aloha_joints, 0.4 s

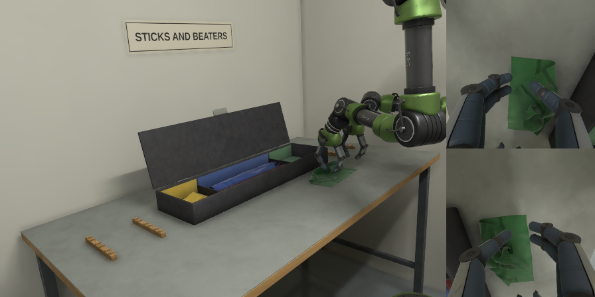R joints -20 -16 113 -13 -59 -159, 413 -121 870, 0 0 -100, -100 -4 0, 28, tips 0 -23 146, 12 22 146, -12 22 146. L joints -30 -13 111 -24 -66 -140, 404 80 870, -1 0 -100, 99 10 -1, 28, tips 0 23 146, 12 -22 147, -12 -22 147. Torso joints 716. Base. Camera -291 1261 1295, 72 -65 -24, -68 -72 -8
[-0.527, -0.234, 1.944, -0.423, -1.157, -2.451, 0.22, 0.000, 0.023, 0.146, 0.012, -0.022, 0.147, -0.012, -0.022, 0.147, -0.352, -0.276, 1.977, -0.228, -1.037, -2.781, 0.22, 0.000, -0.023, 0.146, 0.012, 0.022, 0.146, -0.012, 0.022, 0.146, 0.716, 0.000, 0.000, 0.000]

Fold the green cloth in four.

[-0.512, -0.276, 1.957, -0.425, -1.119, -2.451, 0.22, 0.000, 0.023, 0.146, 0.012, -0.022, 0.147, -0.012, -0.023, 0.147, -0.382, -0.264, 1.946, -0.230, -1.021, -2.780, 0.22, 0.000, -0.023, 0.145, 0.012, 0.022, 0.146, -0.012, 0.022, 0.146, 0.716, 0.000, 0.000, 0.000]
